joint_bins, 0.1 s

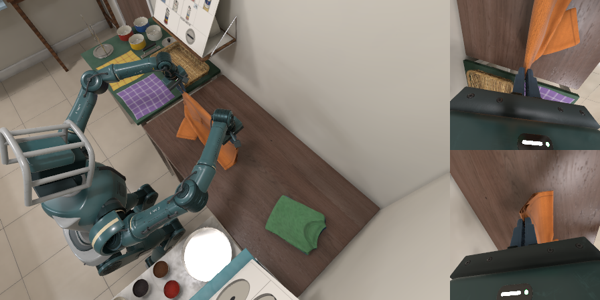R joints 120 24 -117 62 -66 82 -55, 611 -196 197, 20 -1 -98, -98 4 -20, 3. L joints 119 21 -117 56 -64 82 -62, 625 188 197, 20 -1 -98, -98 3 -20, 5. Torso joints 251. Base. Camera 246 -623 1143, 28 39 -88, 74 -67 -5

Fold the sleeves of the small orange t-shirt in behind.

127 127 128 126 127 127 127 0 126 127 128 125 128 127 127 16 128 128 128 128
